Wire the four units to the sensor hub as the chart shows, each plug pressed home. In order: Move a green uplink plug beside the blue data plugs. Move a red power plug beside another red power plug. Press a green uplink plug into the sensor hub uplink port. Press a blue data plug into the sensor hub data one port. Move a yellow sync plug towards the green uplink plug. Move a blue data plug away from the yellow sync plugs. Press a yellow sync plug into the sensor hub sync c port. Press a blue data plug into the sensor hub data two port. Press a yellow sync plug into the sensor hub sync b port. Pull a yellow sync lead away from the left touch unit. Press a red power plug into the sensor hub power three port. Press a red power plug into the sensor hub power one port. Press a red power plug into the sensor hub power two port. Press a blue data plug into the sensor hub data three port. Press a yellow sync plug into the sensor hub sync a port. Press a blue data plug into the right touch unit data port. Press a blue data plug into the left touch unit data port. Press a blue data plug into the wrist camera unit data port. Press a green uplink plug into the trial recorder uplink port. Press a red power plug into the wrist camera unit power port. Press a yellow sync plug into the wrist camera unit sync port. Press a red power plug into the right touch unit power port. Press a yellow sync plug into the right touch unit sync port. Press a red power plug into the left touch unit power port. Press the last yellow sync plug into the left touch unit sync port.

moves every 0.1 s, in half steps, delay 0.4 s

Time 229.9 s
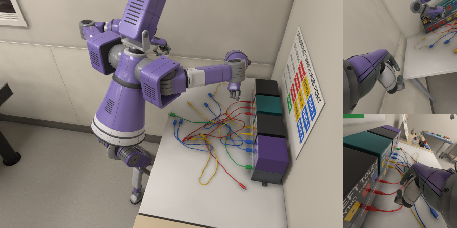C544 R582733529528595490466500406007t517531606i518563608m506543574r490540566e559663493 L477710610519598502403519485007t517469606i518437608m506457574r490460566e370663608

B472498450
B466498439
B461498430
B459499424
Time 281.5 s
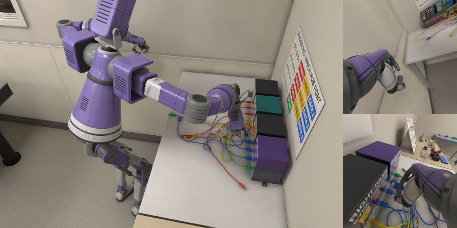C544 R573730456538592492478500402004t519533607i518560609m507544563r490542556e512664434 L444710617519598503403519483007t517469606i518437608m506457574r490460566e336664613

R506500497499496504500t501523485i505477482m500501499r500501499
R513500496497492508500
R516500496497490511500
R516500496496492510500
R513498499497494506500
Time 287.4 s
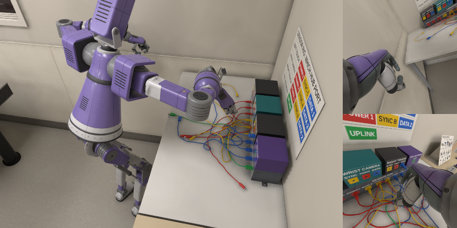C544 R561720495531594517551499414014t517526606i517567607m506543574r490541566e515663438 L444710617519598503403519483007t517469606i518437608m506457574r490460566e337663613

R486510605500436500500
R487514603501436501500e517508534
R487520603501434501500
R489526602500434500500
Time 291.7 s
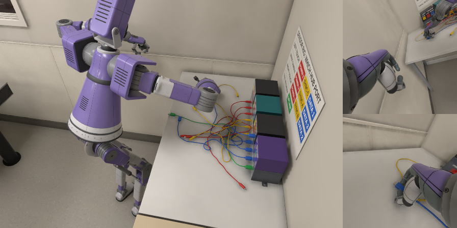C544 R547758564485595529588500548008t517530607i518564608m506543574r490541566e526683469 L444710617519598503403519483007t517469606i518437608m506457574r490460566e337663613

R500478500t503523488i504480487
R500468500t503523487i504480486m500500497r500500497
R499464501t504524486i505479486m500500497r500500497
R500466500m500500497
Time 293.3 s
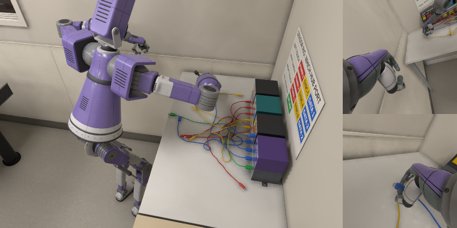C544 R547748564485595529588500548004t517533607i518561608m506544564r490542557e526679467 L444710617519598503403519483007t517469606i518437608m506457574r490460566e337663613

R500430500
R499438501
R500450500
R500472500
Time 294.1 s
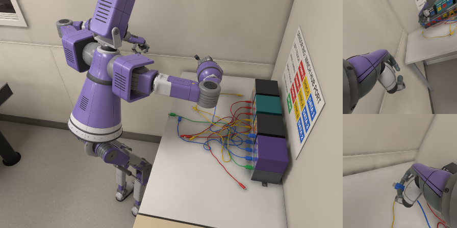C544 R547723564485595529588499548004t517533607i518561608m506544563r490543556e527670463 L444710617519598503403519483007t517469606i518437608m506457574r490460566e337663613

hold
B501499500
B504493499
B509484498
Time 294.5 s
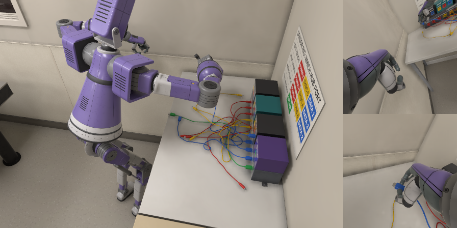C544 R547723564485595529588500548004t517533607i518561608m506544563r490543556e527670463 L444710617519598503403519483007t517469606i518437608m506457574r490460566e337663613

B513476497
R507504499500500500500 B515472497
B515473497
B513477497
B508485498
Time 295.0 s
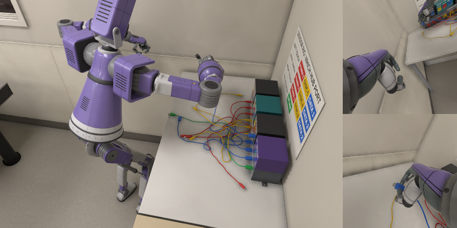C544 R549722563485595529588499548004t517533607i518561608m506544563r490543556e530670462 L446710617519598502403519483007t517469606i518437608m506457574r490460566e340663612

hold
hold
hold
hold
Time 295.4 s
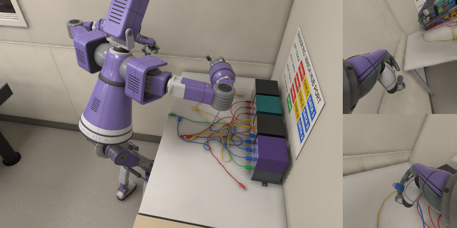C544 R563723559485595529588499547004t517533607i518561608m506544563r490543556e542670458 L461710613519598502403519484007t517469606i518437608m506457574r490460566e353663610

hold
hold
hold
hold
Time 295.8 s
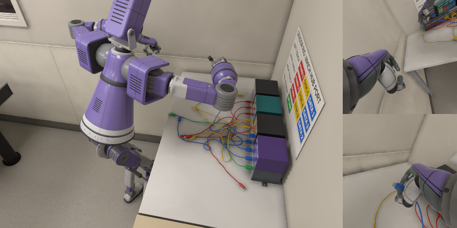C544 R564723559486595529588499547004t517533607i518561608m506544563r490543556e543670458 L461710613519598502403519484007t517469606i518437608m506457574r490460566e354663610

hold
hold
R501500499500510500500
R501500496500522500500
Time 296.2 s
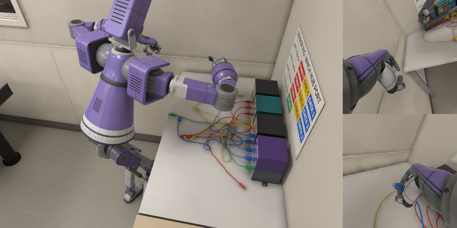C544 R564723558485595529588499547004t517533607i518561608m506544563r490543556e543670457 L462710613519598502403519484007t517469606i518437608m506457574r490460566e355663610

R503500489501536501500
R506500480501548501500
R510500476501558499500
R511500472501562499500
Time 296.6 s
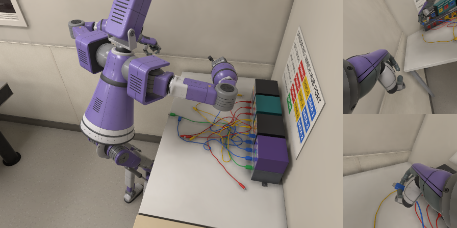C544 R565723558486595529590499544004t517533607i518561608m506544563r490543556e543670458 L462710613519598502403519484007t517469606i518437608m506457574r490460566e355663610

R511500472501562501500
R514500469501564501500
R514500469500566500500
R514502469500566500500
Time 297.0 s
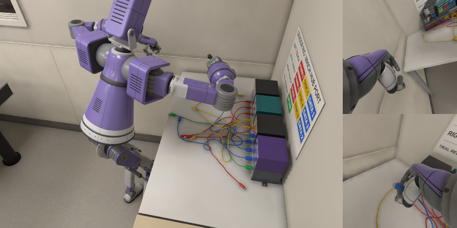C544 R567723554498594534600499508004t517533607i518561608m506544563r490543556e544672461 L462710613519598502403519484007t517469606i518437608m506457574r490460566e355663610

R513502467500566500500t503522486i505477483m500501499
R514502466500566500500e504502541
R514502469500564497500e506490542
R516500470500564497500e507476541
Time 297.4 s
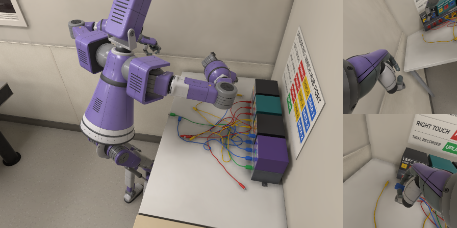C544 R570723548513594533593500464004t517533607i518561608m506544563r490543556e545675467 L462710613519598502403519484007t517469606i518437608m506457574r490460566e355663610

R516502470500564500500e507470541
R517502469500564500500e506466540
R521506467499564499500e503468540
R525506469499562499500e501468538
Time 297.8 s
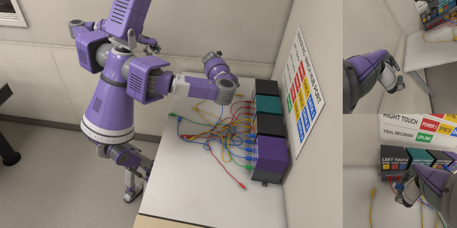C544 R573723541527593525567500426005t517533607i519560608m506545562r490543556e546673475 L462710613519598502403519484007t517469606i518437608m506457574r490460566e355663610

R530510470499562499500e499472538
R534516472501558499500e499476541
R538520476501550499500e496484535
R537524480499538499500e496496535
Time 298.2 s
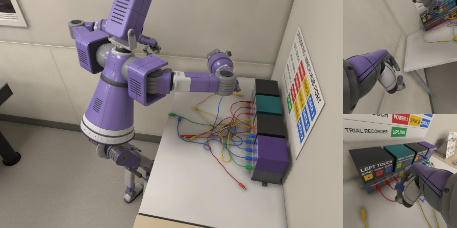C544 R577724534536593512532500405005t517533607i519560608m506545562r490543556e547668481 L462710613519598502403519484007t517469606i518437608m506457574r490460566e355663610

R533520487499526499500
R524516493500514500500
R513508499
R504504499
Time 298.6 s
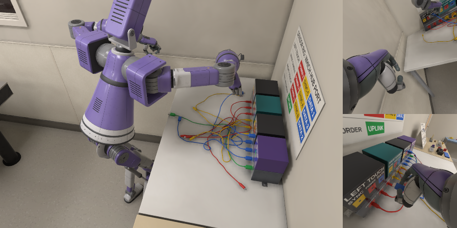C544 R585727527538592495487500401005t517533607i519560608m506545562r490543556e546663491 L462710613519598502403519484007t517469606i518437608m506457574r490460566e355663610

hold
hold
R504500499499498501500
R511500497499494504500
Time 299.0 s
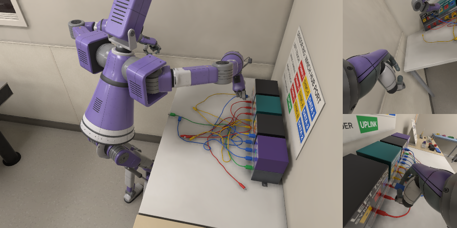C544 R589730526538592491478500402005t517533607i519560608m506545562r490543556e546665493 L462710613519598502403519484007t517469606i518437608m506457574r490460566e355663610

R514500497497494506500
R516498496497494506500
R513500496497494506500
R511500497497494506500
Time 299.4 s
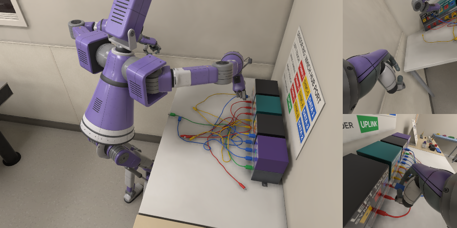C544 R590730526537592491479499402005t517533607i519560608m506545562r490543556e545665493 L462710613519598502403519484007t517469606i518437608m506457574r490460566e355663610

R510500499
R510500499
R508500497
R508500497500502500500
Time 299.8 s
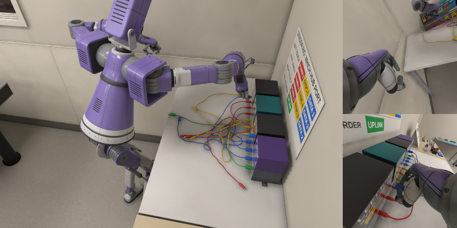C544 R592730525534594491483497401005t517533607i519560608m506545562r490543556e545665494 L462710613519598502403519484007t517469606i518437608m506457574r490460566e355663610

R507500499500512500500
R507500499500520500500
R507500499500516500500
hold
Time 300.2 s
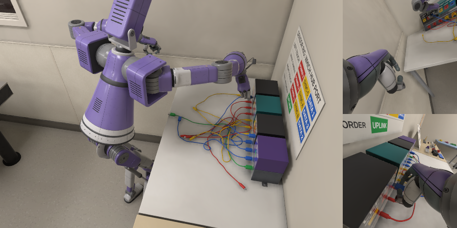C544 R594730524532594491485496401005t517533607i519560608m506545562r490543556e545665495 L462710613519598502403519484007t517469606i518437608m506457574r490460566e355663610

R504500496
hold
hold
hold
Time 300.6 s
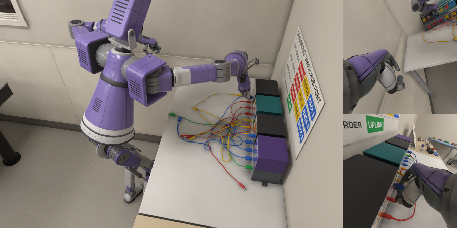C544 R595730524531594488476496403005t516533607i519560608m506545562r490543556e544666499 L462711613519598502403519484007t517469606i518437608m506457574r490460566e355663610

R510500496501514499500
R514500494501526499500
R517500494500522500500
R517500494500510500500
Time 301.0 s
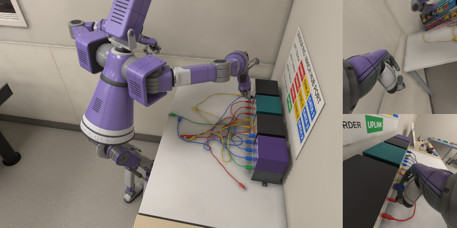C544 R595730524531594488475496403005t516533607i519560608m506545562r490543556e544666499 L462710613519598502403519484007t517469606i518437608m506457574r490460566e355663610

R520500491
R520500491
hold
R513500493t509521487
